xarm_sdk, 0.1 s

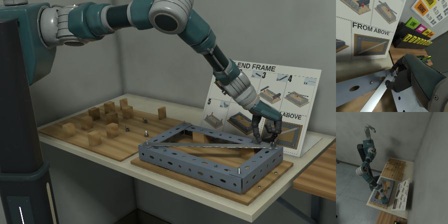R 118 -729 83, -1 0 -100, 24 -97 0, 16, tips 15 22 124, 16 63 124, 6 43 74, -10 41 66, -22 39 59. Base. Camera -1122 -646 633, 92 17 -34, 15 -99 -7
arm.set_servo_cartesian([117.7, -729.3, 82.9, -179.9, 0.6, 14.1])
arm.set_gripper_position(142)
arm.move_thumb(15.0, 22.2, 124.1)
arm.move_index(15.6, 63.0, 124.3)
arm.move_middle(6.1, 43.5, 73.8)
arm.move_ring(-10.0, 40.6, 65.8)
arm.move_little(-21.6, 39.1, 59.0)
base.move(0.0, 0.0, 0.0)

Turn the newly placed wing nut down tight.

arm.set_servo_cartesian([98.2, -738.4, 81.8, -179.9, 0.7, 14.2])
arm.set_gripper_position(170)
arm.move_thumb(15.0, 22.3, 124.1)
arm.move_index(15.6, 70.0, 125.3)
arm.move_middle(5.8, 43.8, 73.4)
arm.move_ring(-10.0, 40.6, 65.9)
arm.move_little(-21.3, 39.2, 59.1)
base.move(0.3, 0.0, 0.1)
